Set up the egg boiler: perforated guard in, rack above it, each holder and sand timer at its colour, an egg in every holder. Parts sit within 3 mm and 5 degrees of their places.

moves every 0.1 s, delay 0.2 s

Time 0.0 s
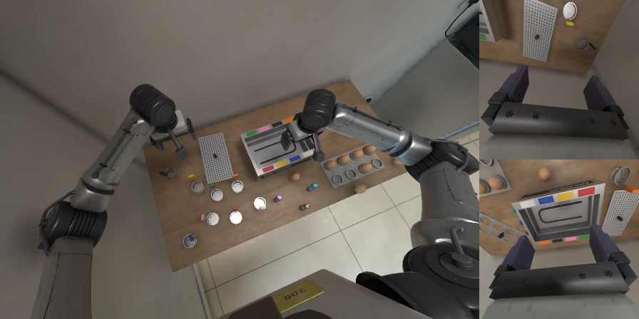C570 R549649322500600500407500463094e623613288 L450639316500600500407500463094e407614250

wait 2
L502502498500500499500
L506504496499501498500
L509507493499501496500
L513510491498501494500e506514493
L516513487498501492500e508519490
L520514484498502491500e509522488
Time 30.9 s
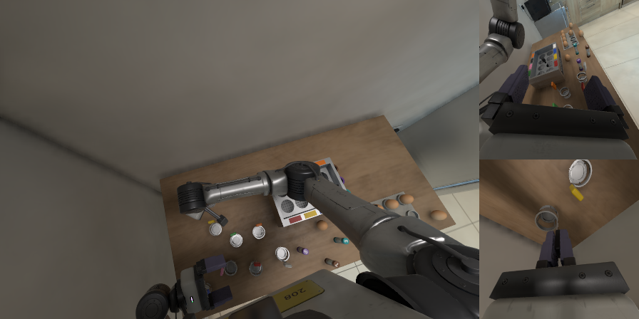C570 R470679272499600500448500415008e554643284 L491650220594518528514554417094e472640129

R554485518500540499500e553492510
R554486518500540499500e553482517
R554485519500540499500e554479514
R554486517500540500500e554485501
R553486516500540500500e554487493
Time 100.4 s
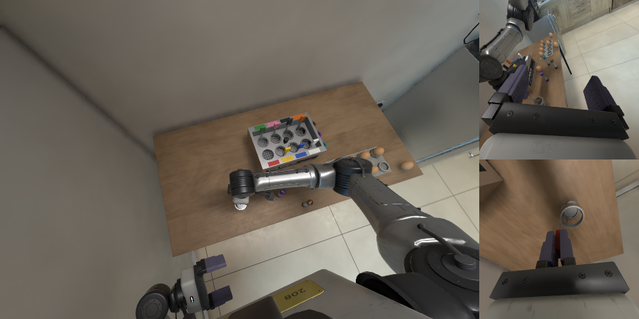C570 R507688282500600500484500401008e589639285 L496650217594518529515554417094e478640126

R516481520500543500500e514500495
R515483520500543500500
R515483519500543500500
R515484519500544500500
R515485519500544500500
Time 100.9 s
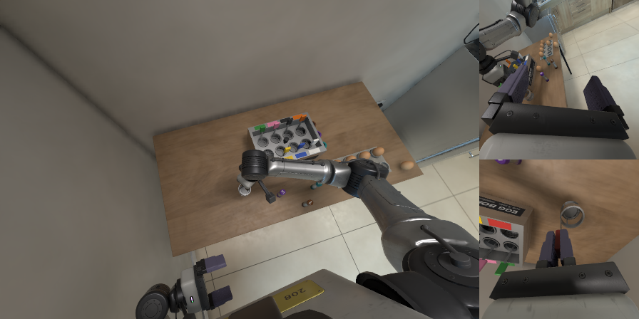C570 R516677292500600500420500440008e596640282 L496650217594518529515554417094e478640126

R515485520500544500500e506501495
R515485519500543499500e509493504
R515486520500544499500e512486511
R515488520500544500500e515482514
R515489520500544500500e514485511
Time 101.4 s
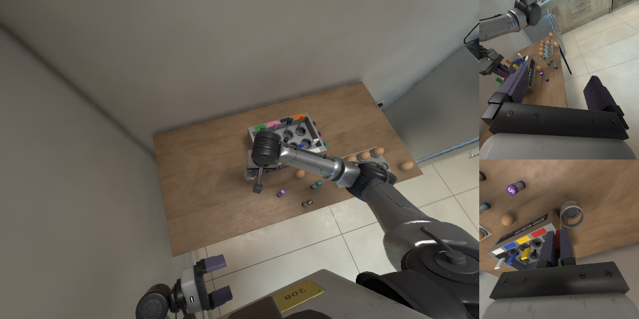C570 R523669302500600500401500515008e601638281 L496650217594518529515554417094e478640126

R515490519500543500500e512488507
R515492519500543500500e510494501
R516495520501543500500e511491503
R518501522500539500500e511493501
R518507524500533500500e509497498
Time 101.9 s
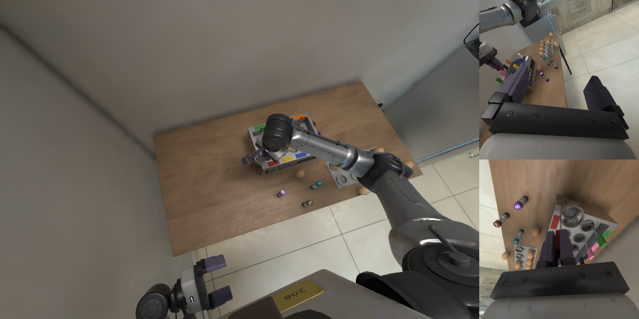C570 R531665313500600500440500580008e607632284 L496650217594518529515554417094e478640126

R515519519500521500500
R511528513501510500500
R506528507
R502522503
R500513500
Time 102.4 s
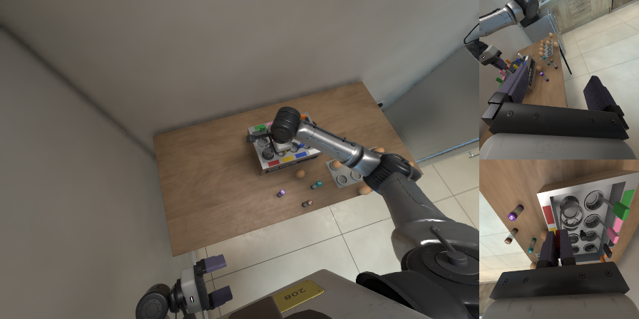C570 R538675321500600500470500595008e610633282 L496650217594518529515554417094e478640126

R500505500
hold
hold
R500508500499500500500
R500517499
